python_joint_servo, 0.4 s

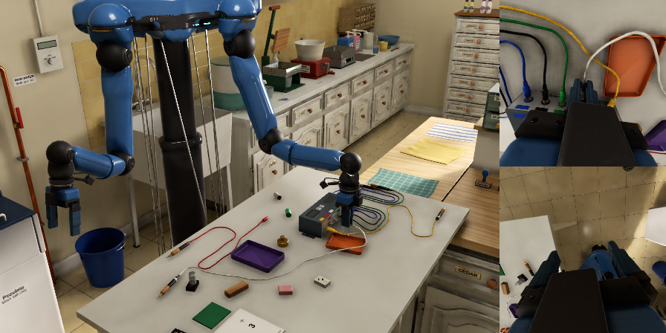R joints 34 4 120 0 -111 16, 406 -438 182, 18 -12 -98, -76 -64 -6, 94. L joints 35 15 79 0 -95 1, 450 475 38, 0 0 -100, 59 -80 0, 11. Torso joints 808. Base. Camera 1769 -247 918, -88 25 -41, 29 96 -3
right.servo_j([0.599, 0.068, 2.098, 0.000, -1.944, 0.281])
right.gripper.move(0.094)
left.servo_j([0.612, 0.269, 1.385, 0.000, -1.653, 0.024])
left.gripper.move(0.011)
torso.move(0.808)
base.move(0.000, 0.000, 0.000)

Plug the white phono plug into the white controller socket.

left.servo_j([0.611, 0.240, 1.429, -0.002, -1.678, 0.025])
left.gripper.move(0.000)
